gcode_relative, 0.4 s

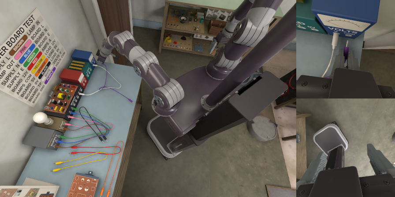R 190 -354 225, 0 0 -100, -35 -94 0, 94. L 672 307 48, 35 35 -87, 70 -72 -1, 11. Base. Camera -104 428 872, 35 -27 -90, -56 -82 4

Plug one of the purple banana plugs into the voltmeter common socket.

T2 G91 G1 X0.7 Y0.3 Z-0.9 A0.0 B0.0 C0.0 S0.0
